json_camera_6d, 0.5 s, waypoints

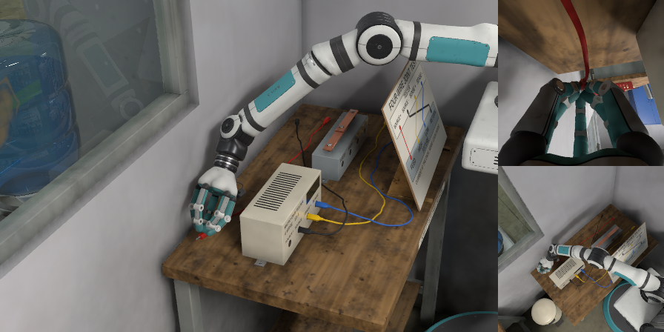R -110 148 1708, -33 93 -17, 6 -16 -99, 5, tips 0 -13 147, 16 1 147, 5 6 144, -7 8 146, -9 -4 145. Base. Camera 1069, -5 -86 -51
{"arm": {"position": [-0.110, 0.148, 1.708], "rotation": [0.942, 0.334, 0.007, 0.064, -0.160, -0.985], "gripper": 0.005, "thumb": [0.000, -0.013, 0.147], "index": [0.016, 0.001, 0.147], "middle": [0.005, 0.006, 0.144], "ring": [-0.007, 0.008, 0.146], "little": [-0.009, -0.004, 0.145]}, "base": [0.000, 0.000, 0.000]}

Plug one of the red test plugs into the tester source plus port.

{"arm": {"position": [-0.106, 0.123, 1.693], "rotation": [0.935, 0.354, 0.009, 0.069, -0.159, -0.985], "gripper": 0.000, "thumb": [0.000, -0.003, 0.142], "index": [-0.002, 0.001, 0.138], "middle": [-0.001, -0.001, 0.139], "ring": [0.001, -0.001, 0.139], "little": [0.002, 0.001, 0.138]}, "base": [0.000, 0.000, 0.000]}
